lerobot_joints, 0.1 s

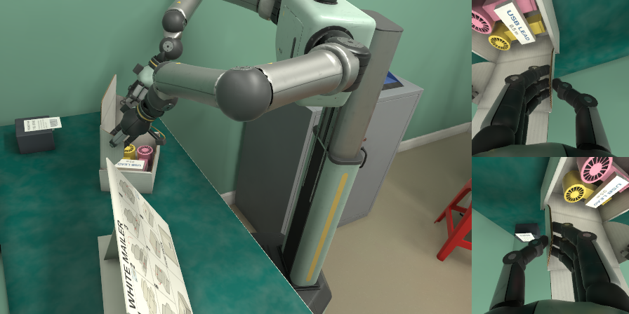R joints 97 43 -112 116 -48 -32 45, 600 -131 991, 58 18 -79, -32 95 -1, 0, tips 0 -11 144, 23 8 147, 0 5 147, -23 2 145. L joints 95 42 -110 111 -42 -26 33, 620 101 991, 55 -28 -78, 46 89 0, 0, tips 0 10 144, 23 -7 147, 0 -6 146, -23 -4 146. Torso joints 793. Base. Camera 498 1056 1622, -19 -80 -57, -98 15 12
{"right_j1.pos": 97.5, "right_j2.pos": 43.0, "right_j3.pos": -111.8, "right_j4.pos": 116.0, "right_j5.pos": -47.7, "right_j6.pos": -31.8, "right_j7.pos": 45.0, "right_grip.pos": 0, "right_thumb_x.pos": 0.0, "right_thumb_y.pos": -10.8, "right_thumb_z.pos": 144.4, "right_index_x.pos": 23.0, "right_index_y.pos": 8.3, "right_index_z.pos": 147.2, "right_middle_x.pos": 0.0, "right_middle_y.pos": 5.2, "right_middle_z.pos": 146.6, "right_ring_x.pos": -23.0, "right_ring_y.pos": 2.1, "right_ring_z.pos": 144.9, "left_j1.pos": 95.3, "left_j2.pos": 41.7, "left_j3.pos": -109.9, "left_j4.pos": 110.8, "left_j5.pos": -42.0, "left_j6.pos": -25.8, "left_j7.pos": 32.9, "left_grip.pos": 0, "left_thumb_x.pos": 0.0, "left_thumb_y.pos": 10.2, "left_thumb_z.pos": 144.3, "left_index_x.pos": 23.0, "left_index_y.pos": -7.4, "left_index_z.pos": 147.3, "left_middle_x.pos": 0.0, "left_middle_y.pos": -6.0, "left_middle_z.pos": 145.6, "left_ring_x.pos": -23.0, "left_ring_y.pos": -4.3, "left_ring_z.pos": 146.4, "t1.pos": 793.2, "forward.pos": 0.0, "left.pos": 0.0, "turn_left.pos": 0.0}

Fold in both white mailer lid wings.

{"right_j1.pos": 97.2, "right_j2.pos": 50.4, "right_j3.pos": -112.7, "right_j4.pos": 114.0, "right_j5.pos": -38.2, "right_j6.pos": -19.4, "right_j7.pos": 21.6, "right_grip.pos": 0, "right_thumb_x.pos": 0.0, "right_thumb_y.pos": -1.8, "right_thumb_z.pos": 140.4, "right_index_x.pos": 23.0, "right_index_y.pos": 0.3, "right_index_z.pos": 144.2, "right_middle_x.pos": 0.0, "right_middle_y.pos": 2.2, "right_middle_z.pos": 145.6, "right_ring_x.pos": -23.0, "right_ring_y.pos": -0.9, "right_ring_z.pos": 144.0, "left_j1.pos": 95.2, "left_j2.pos": 46.8, "left_j3.pos": -110.9, "left_j4.pos": 107.0, "left_j5.pos": -35.3, "left_j6.pos": -11.6, "left_j7.pos": 12.1, "left_grip.pos": 0, "left_thumb_x.pos": 0.0, "left_thumb_y.pos": 1.2, "left_thumb_z.pos": 140.3, "left_index_x.pos": 23.0, "left_index_y.pos": 0.6, "left_index_z.pos": 143.4, "left_middle_x.pos": 0.0, "left_middle_y.pos": -2.6, "left_middle_z.pos": 144.2, "left_ring_x.pos": -23.0, "left_ring_y.pos": -2.4, "left_ring_z.pos": 145.8, "t1.pos": 793.0, "forward.pos": 0.0, "left.pos": 0.0, "turn_left.pos": 0.0}
